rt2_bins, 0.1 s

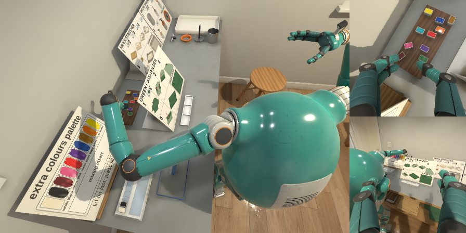R 293 -198 388, 3 99 -11, 99 -1 12, 126, tips 0 -75 146, 12 74 147, -12 74 147. L 374 671 108, 46 15 -87, 11 -99 -11, 36, tips 0 27 145, 12 -26 146, -12 -26 146. Base. Camera -211 409 847, 54 -5 -84, -19 -98 -7

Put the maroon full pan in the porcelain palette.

0 128 128 128 128 128 128 0 128 128 128 128 128 128 128 128 128 131 132 121 129 125 141 181 128 128 128 128 128 128 128 128 128 128 128 128
